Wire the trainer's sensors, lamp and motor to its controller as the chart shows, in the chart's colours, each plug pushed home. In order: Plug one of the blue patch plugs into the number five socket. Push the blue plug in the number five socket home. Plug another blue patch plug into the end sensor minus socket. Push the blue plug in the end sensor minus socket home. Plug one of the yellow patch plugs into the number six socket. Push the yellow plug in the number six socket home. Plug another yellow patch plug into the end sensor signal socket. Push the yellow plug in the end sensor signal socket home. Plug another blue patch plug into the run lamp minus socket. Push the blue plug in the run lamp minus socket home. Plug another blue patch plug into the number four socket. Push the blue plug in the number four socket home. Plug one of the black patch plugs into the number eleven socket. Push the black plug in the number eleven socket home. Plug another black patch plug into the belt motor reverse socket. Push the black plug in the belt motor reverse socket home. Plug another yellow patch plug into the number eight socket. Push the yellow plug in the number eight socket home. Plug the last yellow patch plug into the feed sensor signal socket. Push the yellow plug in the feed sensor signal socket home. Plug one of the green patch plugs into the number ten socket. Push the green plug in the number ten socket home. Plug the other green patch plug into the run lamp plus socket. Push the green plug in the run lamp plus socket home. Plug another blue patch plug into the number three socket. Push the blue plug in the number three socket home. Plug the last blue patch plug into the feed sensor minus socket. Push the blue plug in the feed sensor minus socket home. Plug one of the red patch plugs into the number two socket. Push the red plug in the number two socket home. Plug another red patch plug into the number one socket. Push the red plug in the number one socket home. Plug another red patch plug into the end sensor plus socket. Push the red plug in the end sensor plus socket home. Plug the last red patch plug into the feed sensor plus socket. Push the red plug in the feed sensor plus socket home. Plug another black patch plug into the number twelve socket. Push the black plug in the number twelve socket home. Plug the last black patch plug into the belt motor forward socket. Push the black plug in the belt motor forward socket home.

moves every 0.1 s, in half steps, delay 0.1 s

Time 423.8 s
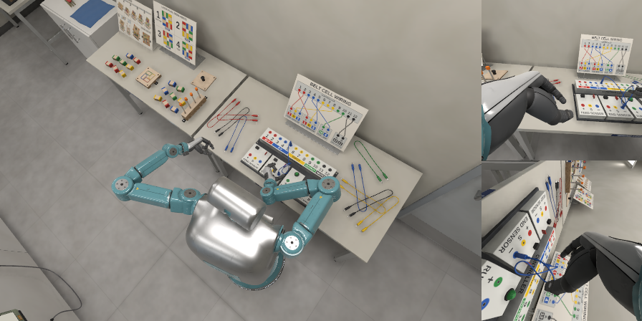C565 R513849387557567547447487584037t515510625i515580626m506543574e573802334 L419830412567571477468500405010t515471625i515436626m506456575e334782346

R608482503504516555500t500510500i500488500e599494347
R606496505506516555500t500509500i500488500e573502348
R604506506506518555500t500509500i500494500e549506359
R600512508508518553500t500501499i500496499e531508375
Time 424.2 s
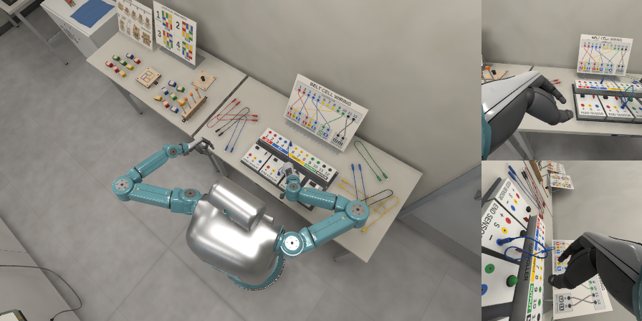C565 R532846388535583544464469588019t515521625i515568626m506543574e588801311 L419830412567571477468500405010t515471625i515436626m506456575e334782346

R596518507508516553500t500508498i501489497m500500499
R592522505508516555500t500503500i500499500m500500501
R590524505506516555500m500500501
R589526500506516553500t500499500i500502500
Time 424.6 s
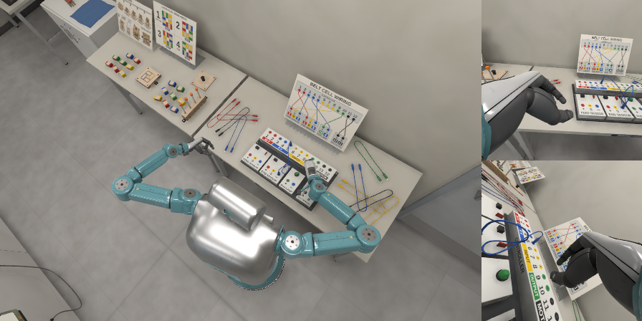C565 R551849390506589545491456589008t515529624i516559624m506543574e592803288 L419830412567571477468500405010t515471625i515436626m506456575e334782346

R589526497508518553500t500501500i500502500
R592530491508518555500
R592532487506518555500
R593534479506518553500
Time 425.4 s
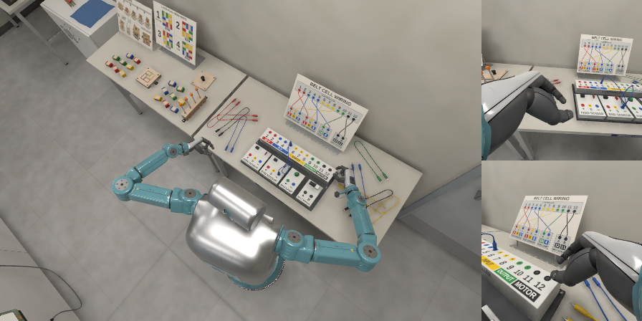C565 R591863383451566557550468580009t516530624i516564625m506544575e591810273 L419830412567571477468500405010t515471625i515436626m506456575e334782346

R590558440500514554500
R577562447498512548500
R559560463497510540500
R537552480498506530500
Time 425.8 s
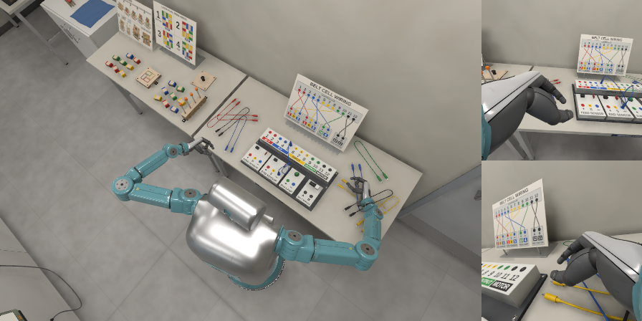C565 R606873372437547561565488575009t516530624i516564625m506544575e590815275 L419830412567571477468500405010t515471625i515436626m506456575e334782346

R519542492498504520500
R508526499499504510500
hold
R502502500
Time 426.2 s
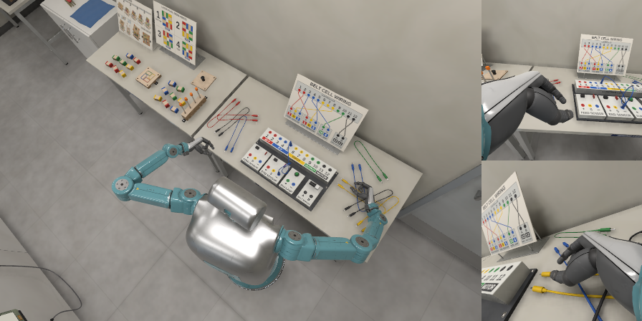C565 R611881370432537563568500573009t516530624i516564625m506544575e588823282 L419830412567571477468500405010t515471625i515436626m506456575e334782346

hold
hold
R484504518
R467508536
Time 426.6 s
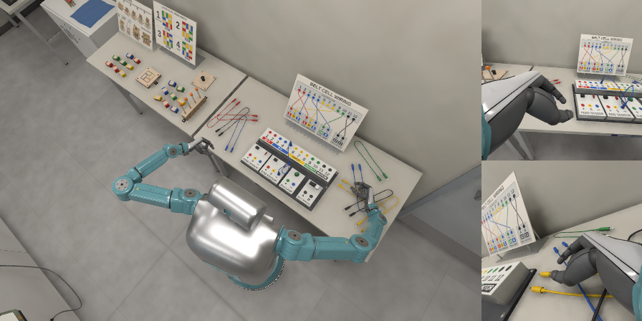C565 R611882371432537564568500573009t516530624i516564625m506544575e588823282 L419830412567571477468500405010t515471625i515436626m506456575e334782346

R463514542500498500500
R467520536498498498500
R477524525
R486524514500500500500
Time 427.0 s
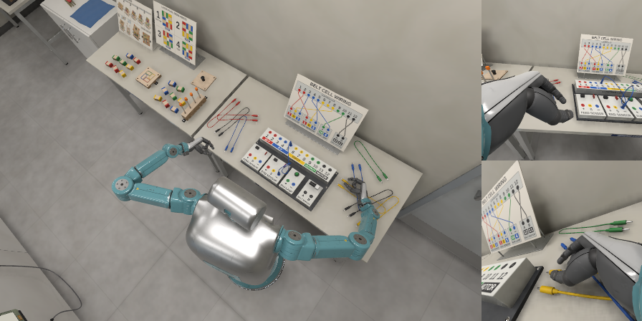C565 R604886379432538562568500574009t516530624i516564625m506544575e587826286 L419830412567571477468500405010t515471625i515436626m506456575e334782346

R496520503
R500514502
R500508500
hold
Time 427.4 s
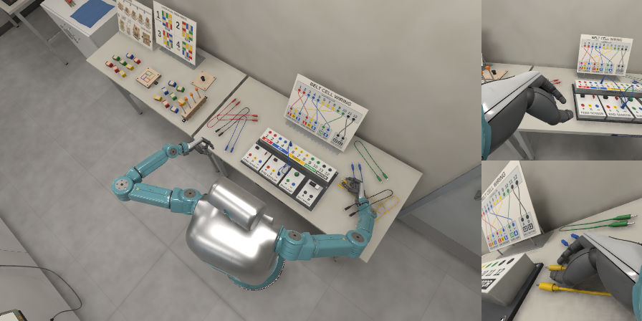C565 R603888379432538563568499573009t516529624i516564625m506543575e585828288 L419830411567571477468500405010t515471625i515436626m506456575e334782346

Rt499500500
Rt499501500
Rt499506499i500495499m500500498
Rt500512497i501490497m500500497
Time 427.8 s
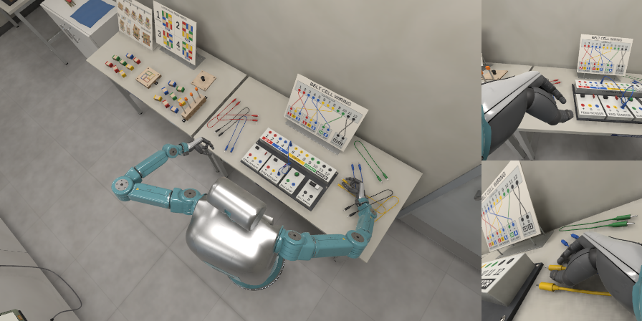C565 R603888379432538563568499573007t516531624i516563625m506543574e586828288 L419830412567571477468500405010t515471625i515436626m506456575e334782346

Rt500512497i502489497m500500497
Rt500507498i501494498m500500497
Rm500500497
Rm500500497
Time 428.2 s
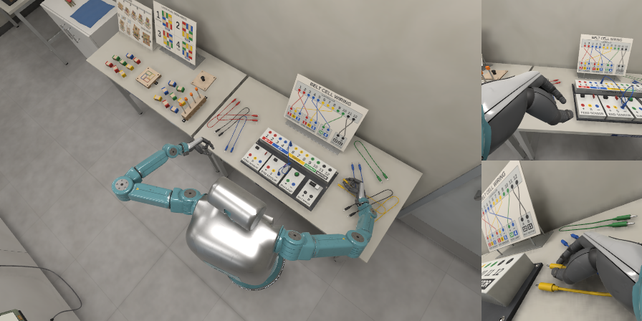C565 R603888379432538563568499573001t517535623i516558624m506544571e586828288 L419830412567571477468500405010t515471625i515436626m506456575e334782346

Rm500500497
Rm500500497
hold
Rt499506498m500500497
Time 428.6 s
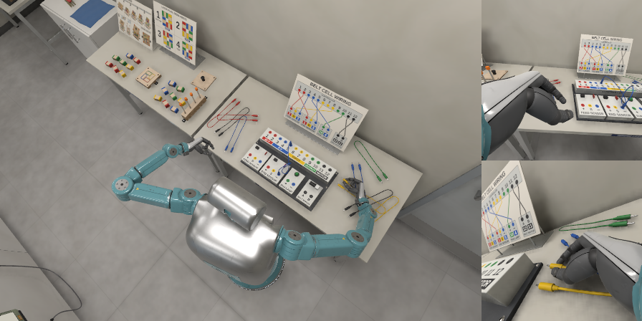C565 R603888379432538563568500574001t517536623i516559624m506545568e585828288 L419830412567571477468500405010t515471625i515436626m506456575e334782346

hold
R498492498t499509497i501491497m500500497
R498472498m501500497
R507446495502502500500t500508498i501492498
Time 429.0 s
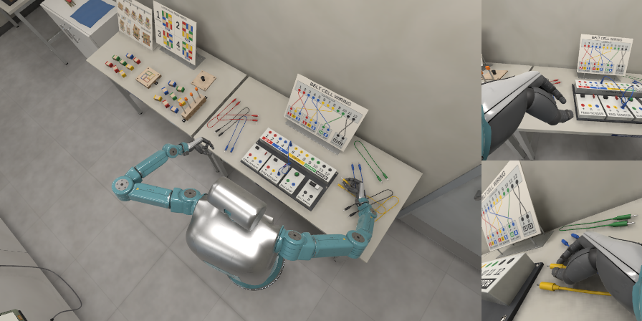C565 R603886379432538563568500574001t516536623i516558624m506545565e586826286 L420830412567571477468500405010t515471625i515436626m506456575e334782346

R516428486502506500500t500503499i500497499m500500498
R521418476502508502500t500502500i500498500
R521410474504510502500
R521406474504512502500i500497499m500500501
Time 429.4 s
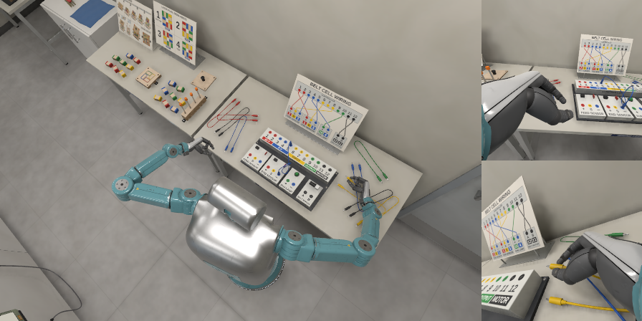C565 R607869375435536567572499570002t515535624i516559625m506545563e590815275 L419830412567571477468500405010t515471625i515436626m506456575e334782346

R519404476503514504500t501505499i501495499
R517402476503516504500t501503499i501496499
R515402476503518504500t501505499i501495499
R513402477503520504500t500504499i500496499
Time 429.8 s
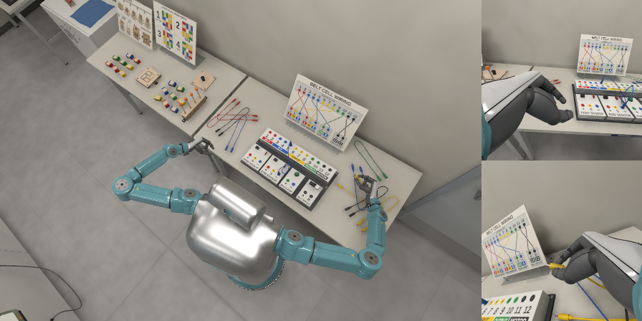C565 R611849371443533575580500560001t515535624i516559625m506545564e589803263 L419830412567571477468500405010t515471625i515436626m506456575e334782346

R509404479505520505500t500503499i500497499
R506404481505520505500t500503499i500497499
R506402481505522505500t500504499i500496499m500500499
R504402482505524505500t499497502i499503502m500499510
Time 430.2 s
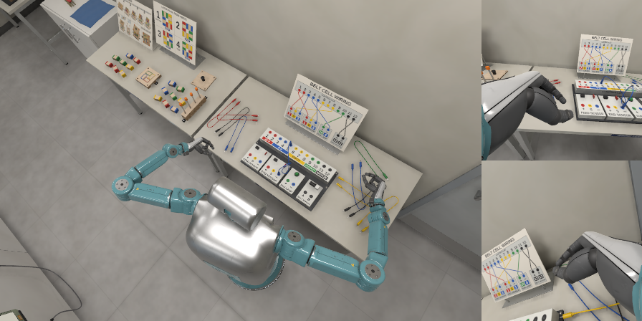C565 R613828367455529584588501547000t516540622i517554624m506545564e586793252 L419830412567571477468500405010t515471625i515436626m506456575e334782346

R502402482506522503500t500499502i500501502
R500402484506522503500t500500501i500499501
R499400488506522503500t500504500i500495500e481484472
R499410490506518503500t500504500i501495500
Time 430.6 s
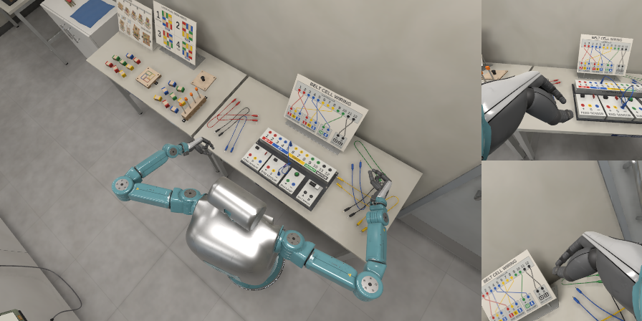C565 R614807364469524592595502532000t515540624i516554626m506544574e581790244 L419830412567571477468500405010t515471625i515436626m506456575e334782346

R499448494t500502500
R500482498502502500500t500505499i501493498
R502498500502500500500t501512496i502487495m500500497
Rt501506498i501494498
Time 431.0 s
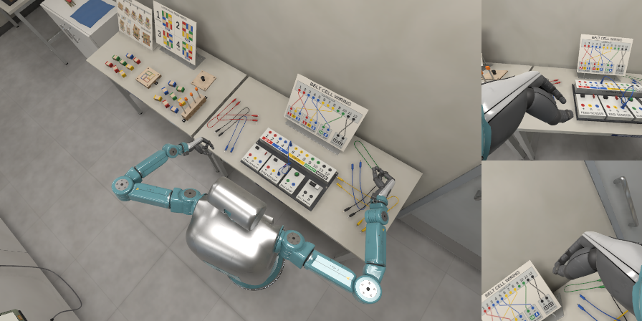C565 R614800363473523593596502528000t515541625i517551626m506544573e580788243 L419830412567571477468500405010t515471625i515436626m506456575e334782346

Rt501505499i501496499m500500497
Rt500504499m500500497
R500512502500498500500t500503499i500497499
R500534504498494500500t500497499i499503500m500500501
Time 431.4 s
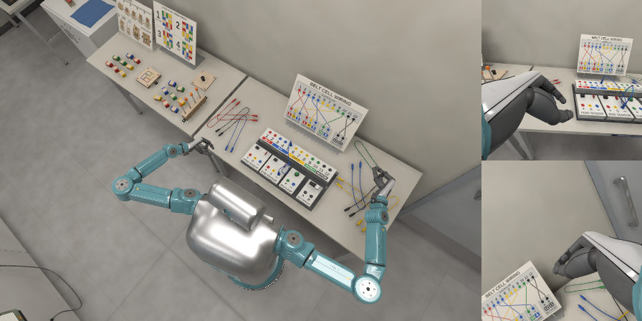C565 R614800363473522593596502528000t515541625i517552626m507544569e580788243 L419830412567571477468500405010t515471625i515436626m506456575e334782346

R499560508498486498500t500491500i498511501m500500504
R501584512498480496500t500489499i498514500m500500505
R500600516497476496500t500492500
R500612520495470495500i500506498
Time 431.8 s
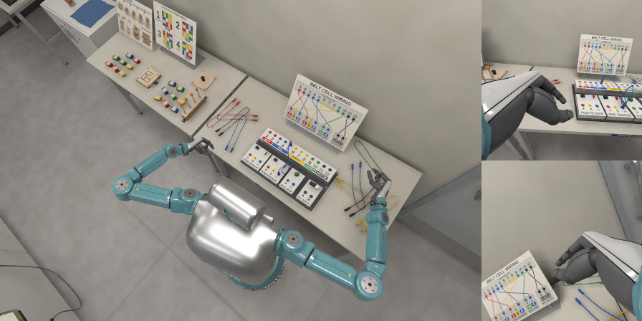C565 R614817365461525589591500541007t515531624i515562626m507544574e583792248 L419830412567571477468500405010t515471625i515436626m506456575e334782346

R500618520495466495500i500503499
R498622520495466495500i500501500
R495620522493466495500
R493620521493468493500
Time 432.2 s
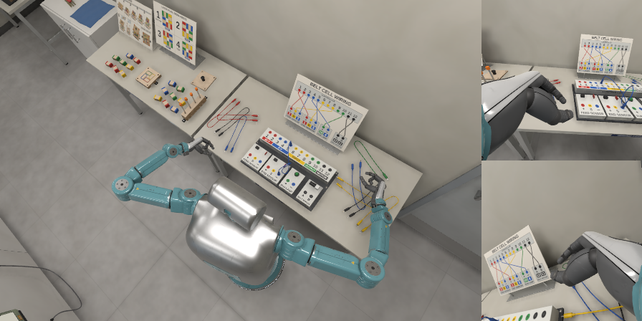C565 R612842369441530575578499562010t515529624i515564625m507544574e589801261 L419830412567571477468500405010t515471625i515436626m506456575e334782346

R491618521493470495500
R491618521493474495500e506564585
R489612521495478495500
R487598521497484496500
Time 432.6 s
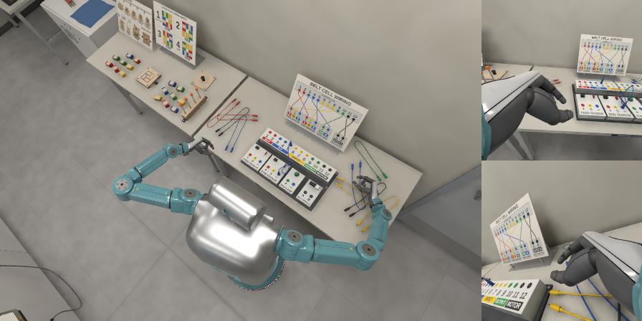C565 R610864372429535562566500575010t515529624i515564625m507544574e590812274 L419830412567571477468500405010t515471625i515436626m506456575e334781346

R486584516496488498500
R490562513496492498500
R493542507
hold
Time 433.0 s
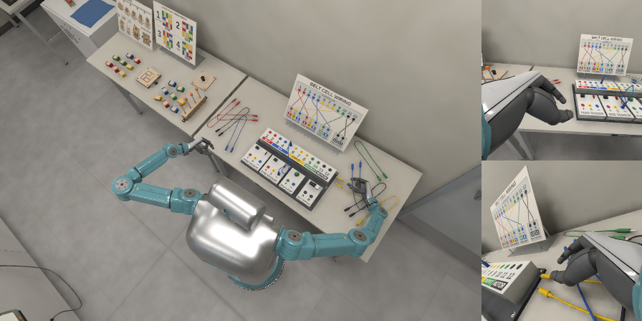C565 R607881375425537555559500581010t515529624i515564625m507544574e587825290 L419830412567571477468500405010t515471625i515436626m506456575e334781346

R500504500500500500500
hold
R500500502
hold
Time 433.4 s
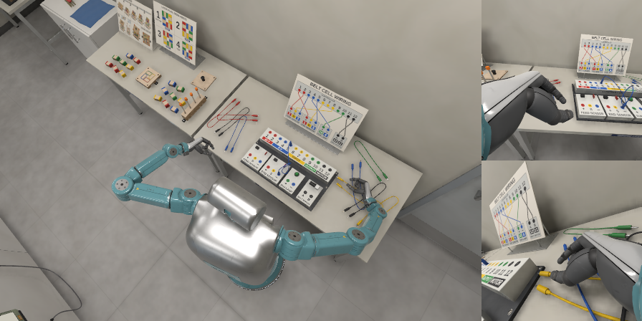C565 R607882376425537554559500581010t515529624i515564625m507544574e586826290 L419830412567571477468500405010t515471625i515436626m506456575e334781346

hold
R484502516500498500500
R468508532500496500500
R459514537500494500500
R464518532
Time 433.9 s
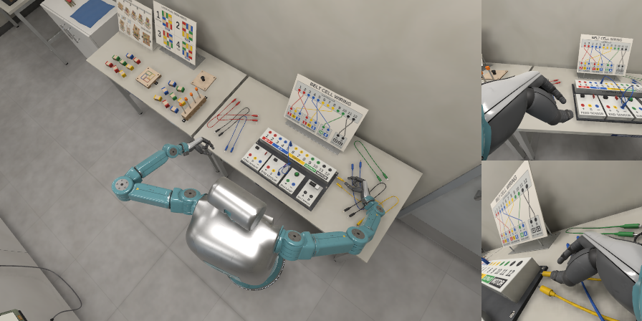C565 R603883380424537553557500582010t515529624i515564625m507544574e586827293 L419830412567571477468500405010t515471625i515436626m506456575e334781346

R475522521
R487524510
R496520503
R498514502
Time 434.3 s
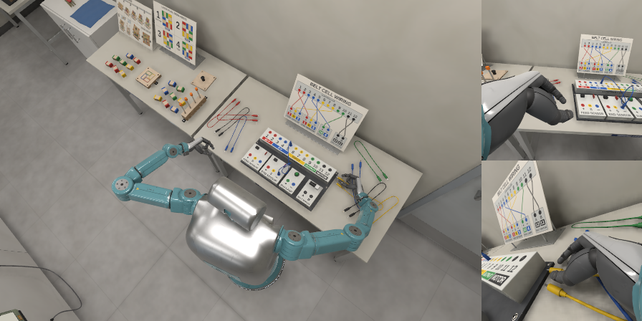C565 R598887383423538552556500583010t515529624i515564625m507544574e584830296 L419830412567571477468500405010t515471625i515436626m506456575e334781346

R500506500
Rt499501500
hold
hold
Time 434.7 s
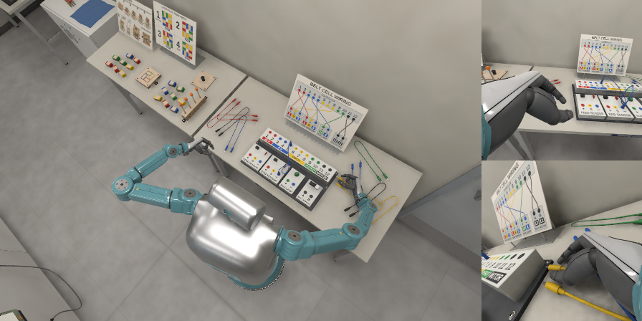C565 R598888384423537552556500583010t516529624i516564625m507544574e583831296 L419830412567571477468500405010t515471625i515436626m506456575e334781346

Rt499505500i500496500
Ri500495500
Rt499505500i500494500
Rt499505500i500494500
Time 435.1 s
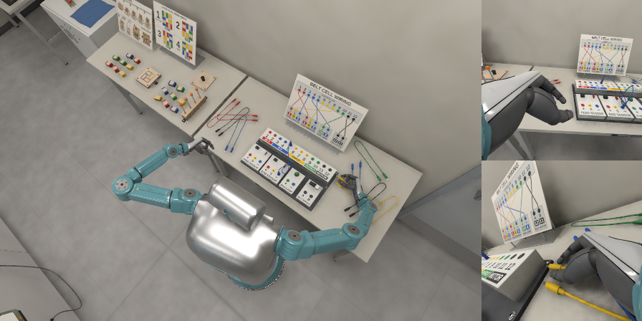C565 R598888384423537552556500583005t516533625i516562626m507544574e583831296 L419830412567571477468500405010t515471625i515436626m506456575e334781346

Rt499505500i501494500
Rt499502499i500497499
Rt499507498i501492498m500500499
Rt500512496i502487496m500500497
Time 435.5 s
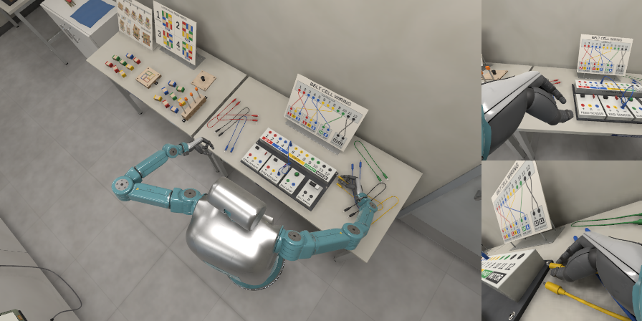C565 R598888384423537552556500583002t516534625i516559626m507544574e583831296 L419830412567571477468500405010t515471625i515436626m506456575e334781346

Rt500514496i502486495
Rm500500497
Rm500500497
Ri502487496m500500497
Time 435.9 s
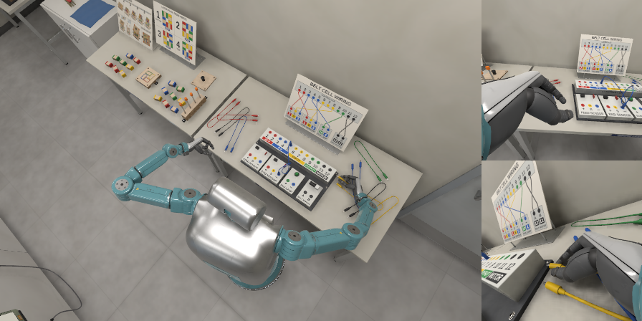C565 R598888384423537552556500583000t516535625i516557626m507544571e583831296 L419830412567571477468500405010t515471625i515436626m506456575e334781346

hold
Rm500500497
hold
hold
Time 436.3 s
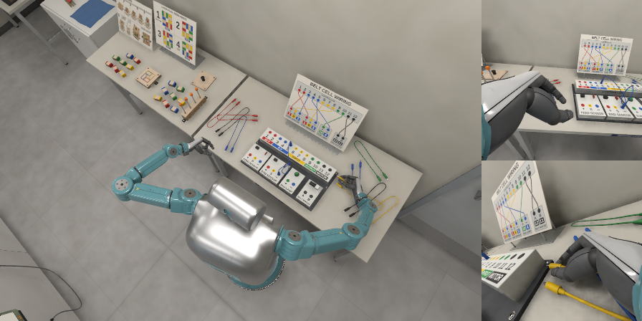C565 R598888384423537552556500583000t516535625i516557626m507544568e583831296 L419830412567571477468500405010t515471625i515436626m506456575e334781346

Rm500500497
hold
R500498500t500516495i503484494m500500497
R500480500t500517494m500500497
R502458496t500516495i502485494
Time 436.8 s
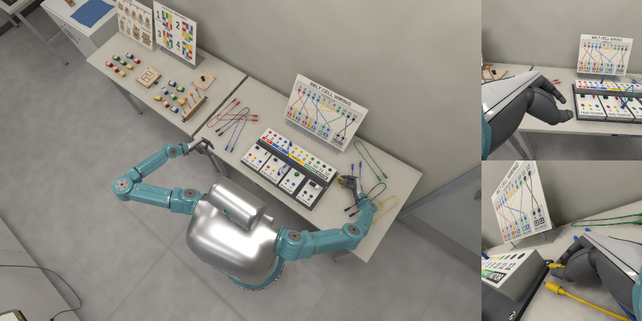C565 R598887384423537552556500583000t515535625i516557626m507545564e584829295 L419830412567571477468500405010t515471625i515436626m506456575e334782346

R509440489502504500500t501511497i502489496
R516430482502508500500t501509497i501491497
R521420478502512500500m500500501
R519416478500514500500i501491497
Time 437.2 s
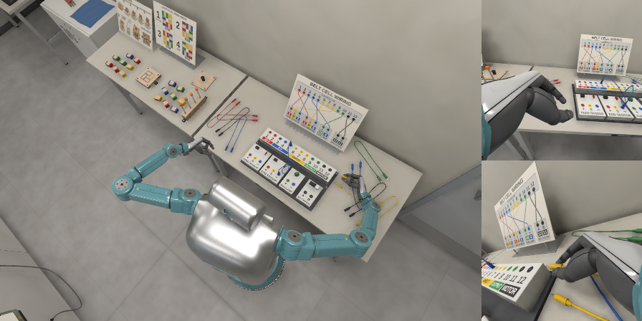C565 R601873381426537557561499579001t515535625i516557626m507545563e589819284 L419830412567571477468500405010t515471625i515436626m506456575e334781346

R517414480502516498500t502511497i502489496
R517414480502518498500t501512497i502488496
R514414482502522498500t501513496i502486495
R512412481500522498500t502512496i502488496m500500499
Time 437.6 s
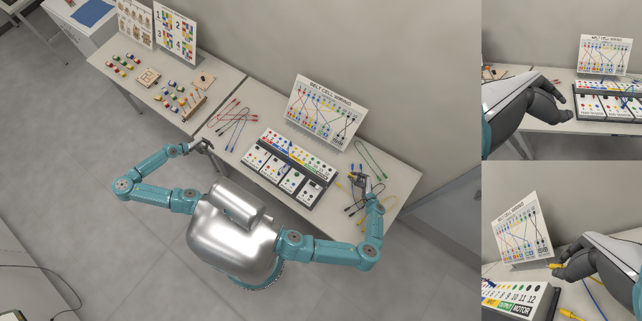C565 R604857377434537565570498572000t514535625i516557626m507545563e591810273 L419830412567571477468500405010t515471625i515436626m506456575e334782346

R510412483500524498500t502513496i502486495
R510412485502526496500t502515496i502485495
R508412485502526496500t502516495i503483494
R508412485502526496500t502512497i502487496
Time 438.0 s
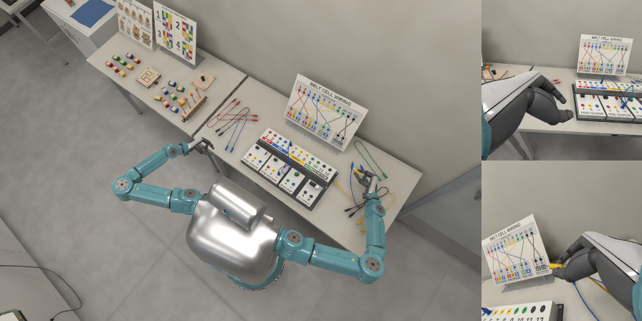C565 R607836374450538578583496556000t514536625i516557626m507545563e588798259 L419830412567571477468500405010t515471625i515436626m506456575e334782346

R506412487504526497500t502510497i502489496
R506412487504526498500t502508498i502490497m500500501
R504412486504526497500
R502414486506526497500t501510497e485470474
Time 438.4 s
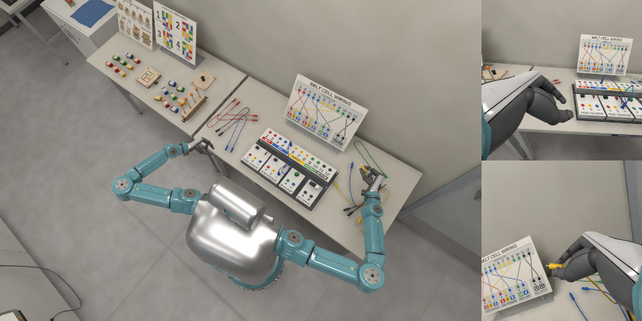C565 R609819372465537586591493541001t515535625i516557626m507545563e586793253 L419830412567571477468500405010t515471625i515436626m506456575e334781346

R501410488508524499500t501509497e488474482
R501412488506522499500
R501412488508520499500t502509497m500500501
R501414488508518499500t502511497i501488496
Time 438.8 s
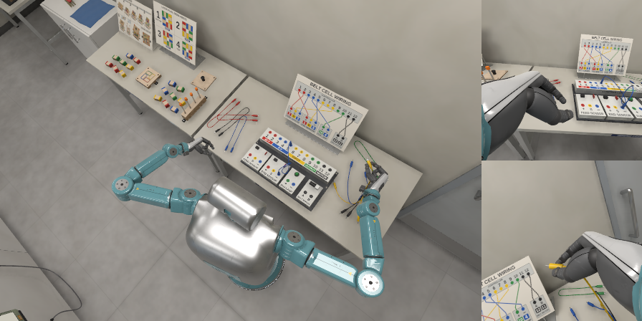C565 R610798369482532593597490522001t514535625i516557626m507545564e583787248 L419830412567571477468500405010t515471625i515436626m506456575e334781346

R499412488508514501500t502510497i501489496m500500499
R499412488510512503500t502511497i502488496
R499412488510510503500t502513496i502487495
R499412488510508503500t502514496i502486495
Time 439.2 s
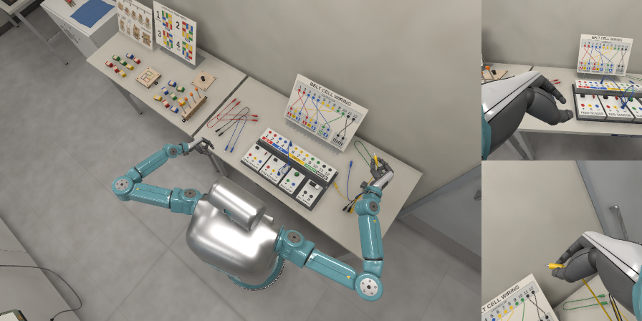C565 R611780366491526596599490512000t515535625i516557626m507545563e582785247 L419830412567571477468500405010t515471625i515436626m506456575e334782346

R500414486510508503500t502516495i502485494
R500414486511506505500t502517494i503484494
R499412488509504505500
R499412488509502505500
